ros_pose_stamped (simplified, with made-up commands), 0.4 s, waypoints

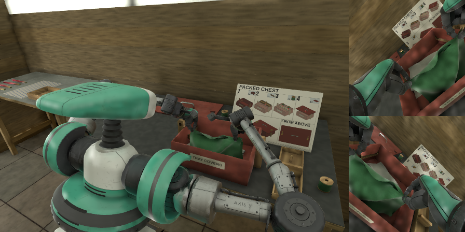R 495 -284 980, 16 3 -99, 97 19 16, 0, tips 16 43 123, 16 59 124, 6 44 65, -10 42 58, -22 41 52. L 493 -86 979, 17 -2 -99, -97 16 -17, 0, tips 15 -39 123, 16 -54 124, 7 -44 66, -10 -42 58, -21 -41 53. Base. Camera -276 -453 1499, 76 46 -47, 49 -87 -6
right_pose: {position: {x: 0.4953, y: -0.2839, z: 0.9796}, orientation: {x: 0.633, y: 0.770, z: 0.062, w: 0.055}}
right_gripper: {position: 0.0000}
right_thumb: {thumb_x: 0.0156, thumb_y: 0.0425, thumb_z: 0.1228}
right_index: {index_x: 0.0160, index_y: 0.0586, index_z: 0.1241}
right_middle: {middle_x: 0.0063, middle_y: 0.0440, middle_z: 0.0649}
right_ring: {ring_x: -0.0097, ring_y: 0.0421, ring_z: 0.0577}
right_little: {little_x: -0.0216, little_y: 0.0413, little_z: 0.0523}
left_pose: {position: {x: 0.4929, y: -0.0856, z: 0.9787}, orientation: {x: -0.645, y: 0.760, z: -0.064, w: 0.056}}
left_gripper: {position: 0.0000}
left_thumb: {thumb_x: 0.0152, thumb_y: -0.0387, thumb_z: 0.1230}
left_index: {index_x: 0.0164, index_y: -0.0543, index_z: 0.1242}
left_middle: {middle_x: 0.0068, middle_y: -0.0443, middle_z: 0.0659}
left_ring: {ring_x: -0.0099, ring_y: -0.0418, ring_z: 0.0584}
left_little: {little_x: -0.0213, little_y: -0.0411, little_z: 0.0532}
base: {forward: 0.0000, left: 0.0000, turn_left: 0.000}

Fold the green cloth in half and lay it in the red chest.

right_pose: {position: {x: 0.5399, y: -0.2817, z: 0.9396}, orientation: {x: 0.635, y: 0.768, z: 0.063, w: 0.053}}
right_thumb: {thumb_x: 0.0158, thumb_y: 0.0438, thumb_z: 0.1225}
right_index: {index_x: 0.0162, index_y: 0.0565, index_z: 0.1233}
right_middle: {middle_x: 0.0062, middle_y: 0.0444, middle_z: 0.0644}
right_ring: {ring_x: -0.0098, ring_y: 0.0425, ring_z: 0.0573}
right_little: {little_x: -0.0214, little_y: 0.0410, little_z: 0.0514}
left_pose: {position: {x: 0.5375, y: -0.0835, z: 0.9387}, orientation: {x: -0.645, y: 0.760, z: -0.062, w: 0.054}}
left_thumb: {thumb_x: 0.0153, thumb_y: -0.0413, thumb_z: 0.1222}
left_index: {index_x: 0.0164, index_y: -0.0513, index_z: 0.1232}
left_middle: {middle_x: 0.0068, middle_y: -0.0439, middle_z: 0.0661}
left_ring: {ring_x: -0.0100, ring_y: -0.0423, ring_z: 0.0589}
left_little: {little_x: -0.0209, little_y: -0.0412, little_z: 0.0534}
base: {forward: 0.0000, left: 0.0006, turn_left: 0.000}
